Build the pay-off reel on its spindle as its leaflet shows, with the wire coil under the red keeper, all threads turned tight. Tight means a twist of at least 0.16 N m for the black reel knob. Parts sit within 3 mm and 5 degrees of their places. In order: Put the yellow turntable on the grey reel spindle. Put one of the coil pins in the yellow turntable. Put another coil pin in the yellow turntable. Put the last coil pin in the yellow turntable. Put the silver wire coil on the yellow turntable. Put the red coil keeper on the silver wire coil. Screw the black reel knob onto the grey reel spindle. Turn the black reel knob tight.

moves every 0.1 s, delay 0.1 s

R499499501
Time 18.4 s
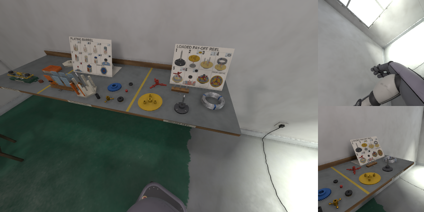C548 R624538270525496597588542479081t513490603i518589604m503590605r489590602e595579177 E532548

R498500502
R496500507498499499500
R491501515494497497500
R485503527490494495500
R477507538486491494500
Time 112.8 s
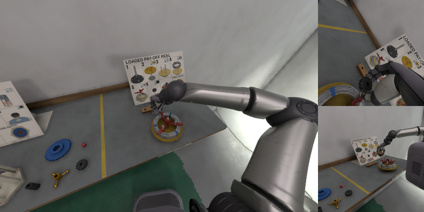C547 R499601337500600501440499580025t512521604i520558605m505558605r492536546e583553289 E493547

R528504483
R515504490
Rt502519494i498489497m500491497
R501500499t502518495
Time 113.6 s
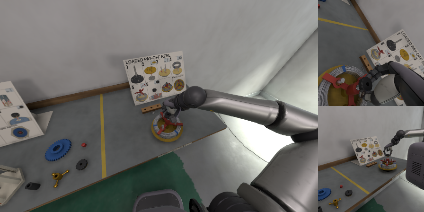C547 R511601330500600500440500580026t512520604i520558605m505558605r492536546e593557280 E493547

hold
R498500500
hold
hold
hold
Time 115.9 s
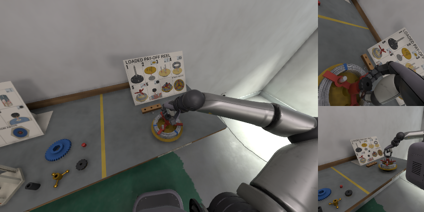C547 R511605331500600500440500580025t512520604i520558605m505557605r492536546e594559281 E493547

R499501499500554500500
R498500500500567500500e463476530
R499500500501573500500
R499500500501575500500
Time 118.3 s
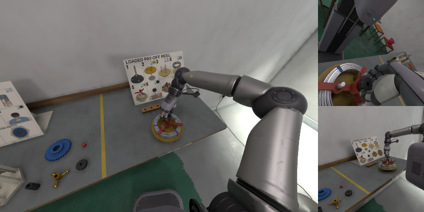C547 R511605331501600501424501434025t512520604i520558605m505558605r492536546e574548294 E493547

R500500499500575501500
R499500499500575501500
R499499499501564502500t502515496i499491498m500493498
R499498498501542502500t500501500i500499500m500499500
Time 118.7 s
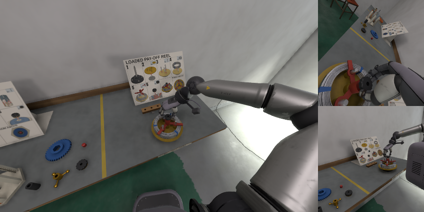C547 R511606331502600500401502513025t513520604i520558605m505558605r492536546e585543281 E493547

R498498498500510501500t500499500i500501500m500501500
R499499499500475500500t500498500i500503500m500503500
R500499499500448500500t501498500i500504500m500503500
R500499500500433500500t501494500i500507500m500507500r500499502
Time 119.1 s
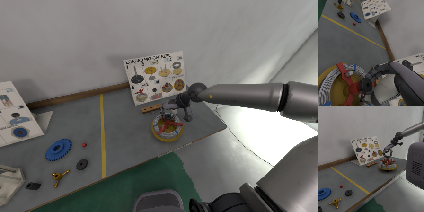C547 R511605331501600500407501538030t511517605i520559605m505560605r492536546e585537277 E493547

R499499500499427501500t501495500i500504500r500498505
R498499500499426501500t501497500r500498506
R498499499499425501500m500501500r500498505
R499499499500425501500m500499500r500499504
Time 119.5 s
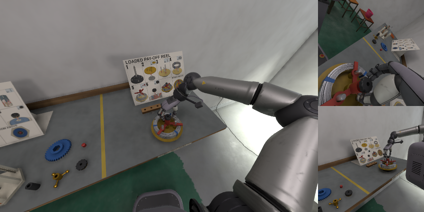C547 R511605331501600500407501463040t513513605i520565605m505566605r492534551e581549289 E493547

R499499499500425501500r500500503
R499500499500426500500
R499500499500426499500
R499499498500426499500
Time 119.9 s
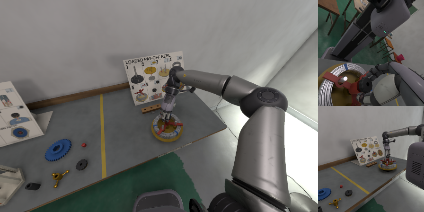C547 R511605331499600501466500406040t513513605i520565605m505565605r492534555e566552300 E493547

R499499499500426499500e459486506
R498499499500426499500e460470496
R499498499501426499500e461456486
R499498499501426499500e470454479
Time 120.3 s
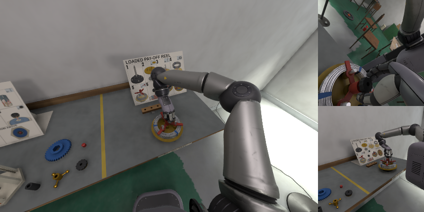C547 R511606330499600500547501412040t513513605i520565605m505565605r492534555e552548303 E493547

R501498499500426499500e480456475
R501499499500426499500
R501499499500426499500
R500499499500426499500
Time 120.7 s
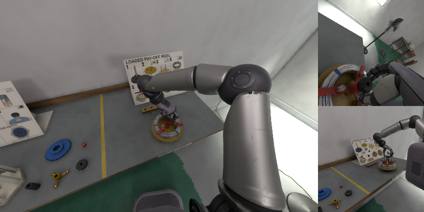C547 R511605331500600500597501475040t513513605i520565605m505565605r492534555e545534296 E493547

R500499499500426499500
R499499499500426500500
R499499499500426500500
R499499499500426500500
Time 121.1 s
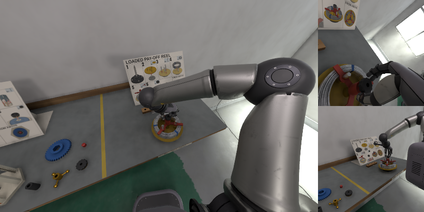C547 R512605331500600500583500556040t513513605i520565605m505565605r492534555e555530291 E493547

R499499498500426500500
R499499498500426500500
R499499499500427500500
R500499499501430500500
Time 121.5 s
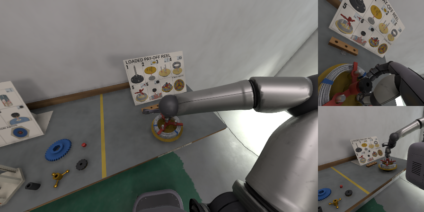C547 R511605330500600499514501599040t513513605i520565605m505565605r492534555e575534284 E493547

R500500500501438500500t500505500i500495500m500495500
R499501501501457501500
R499502501t500505500i500495500m500495500
Rt500505500i500494500m500495500
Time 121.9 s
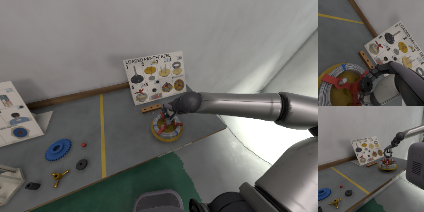C547 R511605330500600500446500584033t513516605i520562605m505562605r492534555e589544278 E493547

Rt500504500i500494500m500495500
Rt499500500i500499500m501500500
R499500499500500499500t500511497i499495498m500495498r500500499
Rt501522493i498490497m500491496r500500497
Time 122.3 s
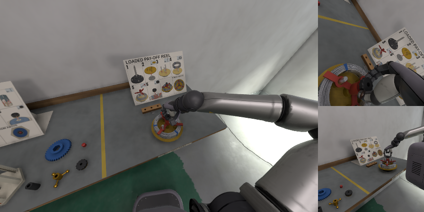C547 R511606331500600500440500580029t513518605i521559606m505559606r492534555e590546277 E493547

Rt503528490i498486496m499487495
Ri498486496
R500499500500512500500i498485496m500486495r500500498
R500499500500531500500t502526491m500486495r500500498
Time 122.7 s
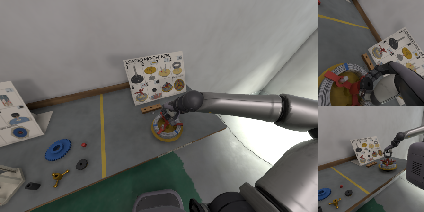C547 R511606330500600500440500580025t514521604i520558605m505559605r492534552e590545277 E493547

R499500500500549500500r500500498
R499500500500562500500
R499499500501569500500r500500498e445467523
R500499500501573500500
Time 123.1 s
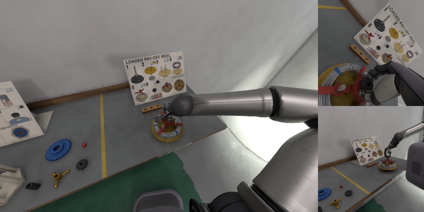C547 R511606330500600499489501599025t513521604i520558605m505558605r492534550e583538280 E493547

R500499500501575499500
R500499499501575499500t502527490r500501498
R500499499501575499500
R500499499501574500500
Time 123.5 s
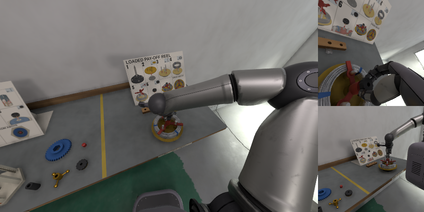C547 R512606331500600499567501575025t513520604i520557605m505558605r492535548e563530288 E493547

R500499499501574500500
R500499499501574500500r500501500
R499499498500574499500
R499499498500573500500
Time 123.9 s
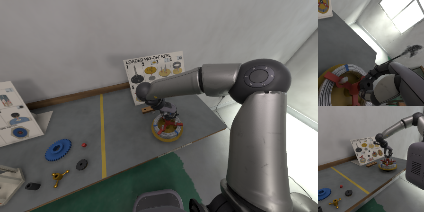C547 R512606331500600500600500500025t513520604i520557605m505558605r492535547e547531294 E493547

R499499498500573500500
R499499498500573500500
R499499498500574500500
R499499498500574500500
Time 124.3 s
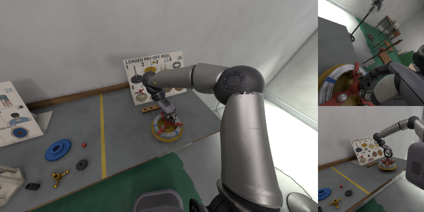C547 R511606330500600500568500426025t513520604i520557605m505558605r492536547e543537298 E493547

R499499499500574500500e534513502
R498499499500574500500e551520500
R498499499500574500500e565527496
R499499499500574500500e572531489
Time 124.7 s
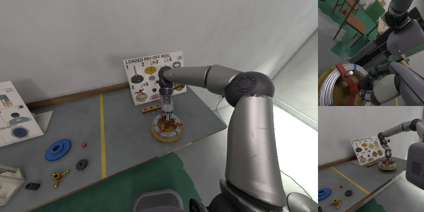C547 R511606331500600501491501400025t513520604i520557605m505558605r492536547e552541300 E493547

R499499499500574500500e571529480
R499499499500575500500
R499499500500575501500
R499499500500574501500
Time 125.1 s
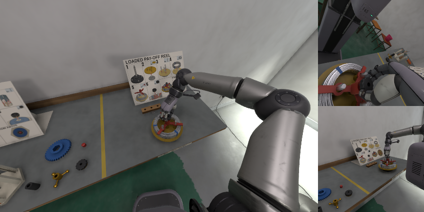C547 R511606330501600501420501440025t513520604i520557605m505558605r492536547e574550295 E493547

R499499500500574501500
R498499500500574501500
R499499500500567501500t502518495i499491497m500491497
R499498500501546501500t500504499i500498499m500498499
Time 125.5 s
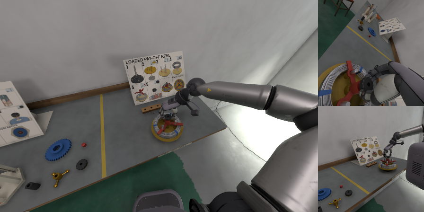C547 R511606331501600500402501519025t513520604i520557605m505558605r492536547e586545282 E493547

R499497500500517501500t500499500i500501500m500501500
R499498500500481500500t500498500i500503500m500502500
R500498500500453500500t501497500i500504500m500503500
R501499500500435500500t501495500i500505500m500505500r500500501
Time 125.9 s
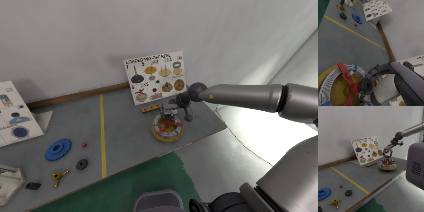C547 R511605330501600500406501534030t513517605i521559605m505560605r492536547e585538277 E493547

R500499500499428500500t500495500i499505500m500506500r500499504
R498499500499425501500t500497500
R497499499499425501500m500501500r500499505
R498499499499425501500r500499504
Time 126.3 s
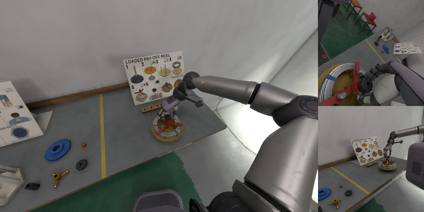C547 R511605331501600500410501457040t513513605i520565605m505566605r492535551e582549289 E493547

R499500499500426501500r500499504
R499500499500426500500
R499500499500426500500t500501500
R499499498500426499500
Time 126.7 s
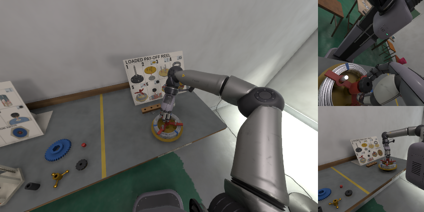C547 R511606330499600501472500404040t513513604i520565605m505565605r492534555e567552300 E493547

R499499498500425499500e459488508
R499499499500425499500e461473498
R499498499501425499500e462458488
R500498499501426499500e467452480
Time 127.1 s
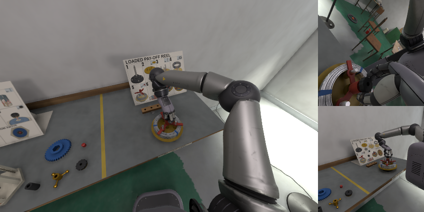C547 R511606330499600500553501415039t513514604i520565605m505565605r492534555e553549303 E493547

R500498499501426499500e476453475
R501498499500426499500
R501499499500426499500
R501499499500426499500
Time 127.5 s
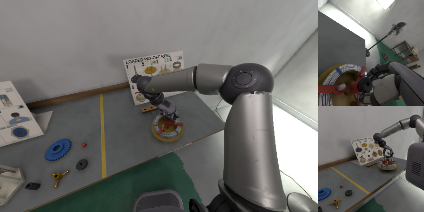C547 R511605331499600500598501482039t513514604i520565605m505565605r492534555e545535297 E493547

R500499499500426499500
R499499499500426499500
R499499499500426499500
R499499499500426500500
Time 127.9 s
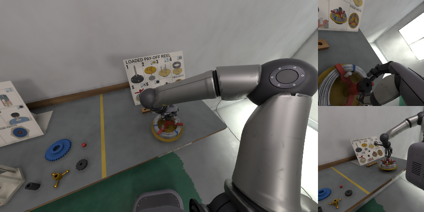C547 R512605331500600500579500561039t513514604i520565605m505565605r492534555e554530291 E493547

R499499499500426500500
R499499499500426500500
R499499499500427500500
R499499499500430500500
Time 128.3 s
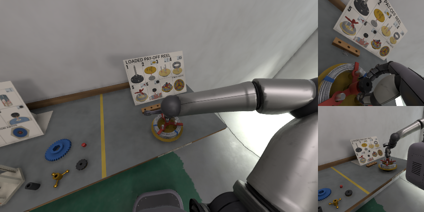C547 R511605331500600499508501600039t513514604i520565605m505565605r492534555e574534284 E493547

R499499500501435500500t500503500i500497500m500497500
R499500500501453501500t500505500i500495500m500495500
R499500501m500495500
R499501500500490500500t500505500i500495500m500495500
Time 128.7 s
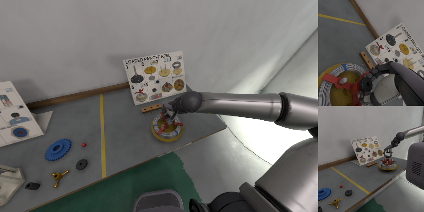C547 R511605330500600500444500583033t513516605i520562605m505562605r492534555e589544278 E493547

Rt500504500i500495500m500495500
Rt500499500i500495500m500497500
R500500500500500500500t500505499i500498499m500498499
Rt501516496i499494498m500493497r500500498
R500500499t502526491i499489496m500489495
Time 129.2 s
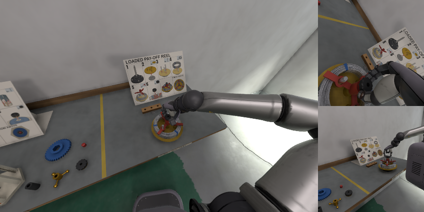C547 R511606331500600500440500580029t513518605i520558606m505559606r492534555e590546277 E493547

R500500499500509500500t502528490i498487496m499487495r500500497
R499500499500527500500i498486496m499486495
R499499500500546499500r500500498
R499499500500560499500r500500498
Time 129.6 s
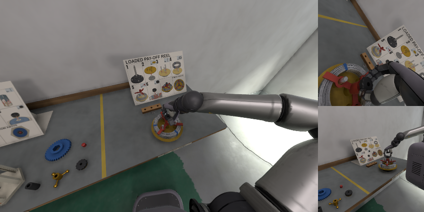C547 R511606330500600500447500585025t513521604i520558605m505559605r492534552e589544278 E493547

R500499500501568500500r500500498e447466522
R500499500501573500500
R500499500502574500500r500500498
R500499500501575500500
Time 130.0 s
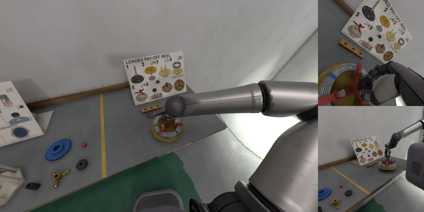C547 R511606331500600499516501599025t513521604i520558605m505558605r492534550e575534284 E493547

R500499499501574499500
R500499499501574499500t501527490r500501498
R500499499500574499500
R500499499500574500500
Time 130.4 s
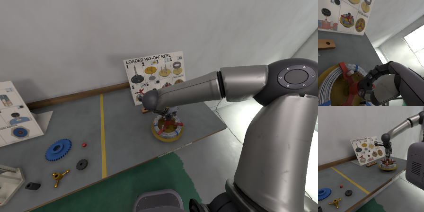C547 R512606331500600500584500554025t513520604i520557605m505558605r492534548e555530291 E493547

R500499498500574500500
R500499498501574500500r500501499
R500499498500574499500
R499499498500573500500
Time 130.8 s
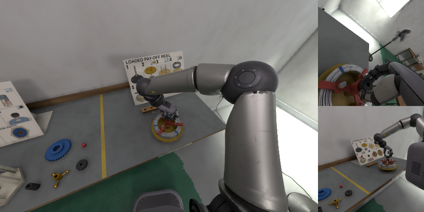C547 R512606330500600500596500474025t512520604i520557605m505558605r492535547e544534296 E493547

R499499498500573500500
R499499498500574500500
R499499498500574500500e531512503
R499499499500574500500e548519501
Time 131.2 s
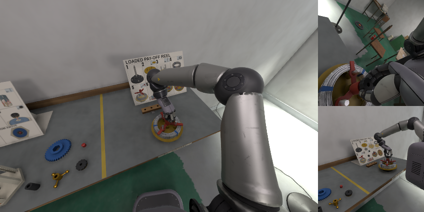C547 R511606330500600500546500411025t512520604i520557605m505558605r492536546e545539299 E493547

R499499499500574500500e563526497
R499499499500574500500e571532491
R499499499500574500500e572531482
R499499499500575500500
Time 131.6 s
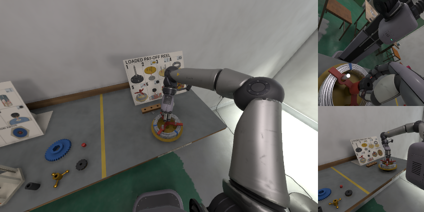C547 R511606330500600501465501406025t512520604i520557605m505558605r492536546e562545299 E493547

R499499500500575500500
R499499500500575501500
R499499500500574501500
R499499500500574501500
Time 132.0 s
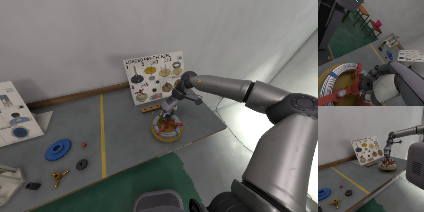C547 R511606331501600500407501464025t512520604i520558605m505558605r492536546e581549289 E493547

R499499500500570501500t502521493i499490497m500490496
R499498500501551501500t501507498i500497499m500496499
R500497500501524501500t500499500i500501500m500501500
R500498500500487500500t500498500i500502500m500502500
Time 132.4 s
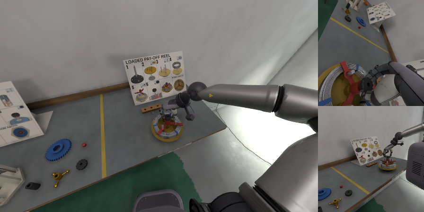C547 R511606331501600500408501539026t512520604i520558605m505559605r492536546e585538277 E493547

R500498500500457499500t500497500i500503500m500503500
R501499500499437500500t500497500i500504500m500504500
R500499500499429500500t500494500i500506500m500505500r500499504
R499499499499426501500t500496500i500506500r500498506
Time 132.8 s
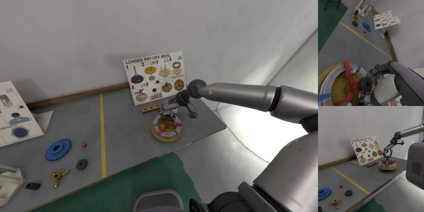C547 R511606331502600500401502511033t512517604i520562605m505562605r492536546e586545281 E493547

R497499499500425501500i500504500r500498507
R498499498499425501500t501500500i500500501
R498499499499425501500i500498500r500500503
R499499499499426500500i500498500r500500502
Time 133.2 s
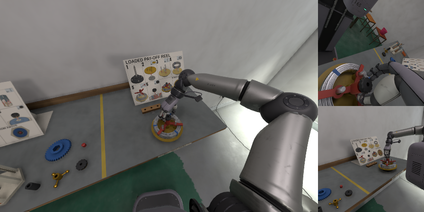C547 R511606330501600501425501434041t512513604i520567605m505566605r492534553e576551294 E493547

R499500499500426500500
R499500498500426499500
R499499498500426499500e460493510
R499499499501426499500e461477501
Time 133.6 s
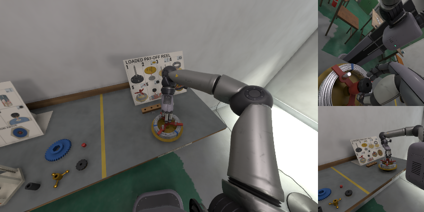C547 R511606330499600500499500400040t513513604i520565605m505566605r492534555e560552303 E493547

R499498499501426499500e462461490
R499498499501425499500e465451481
R500498499500426499500e473452476
R501499499500426499500
